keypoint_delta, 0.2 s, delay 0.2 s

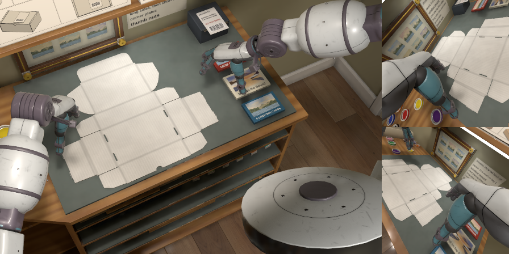R 139 1254 941, -6 99 -11, -83 2 55, 119, tips 21 -14 152, 30 130 154, 6 130 155. L -331 1285 762, -2 99 -14, -15 -14 -98, 119, tips 22 14 152, 30 -130 154, 6 -130 154. Base. Camera 2261, 3 85 52, 100 -3 0

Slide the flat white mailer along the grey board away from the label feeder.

R423558527504502509484495473t500500500i500500500m500500500 L488515498496499501504500499 B500500500
